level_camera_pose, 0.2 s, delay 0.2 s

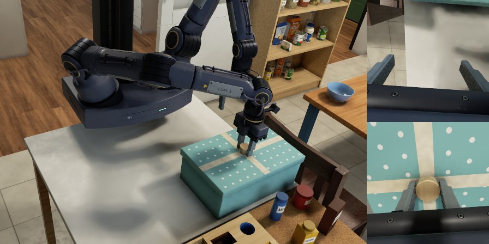R 287 794 977, -1 100 -1, 57 0 -82, 37. L 271 769 1220, 0 100 0, -84 0 -54, 110. Base. Camera 945, 6 58 81, 99 -10 0
R572699494499600499557500418037 L568692555500600500416500446110 B500500500

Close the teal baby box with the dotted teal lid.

R572701494499600499557500418020
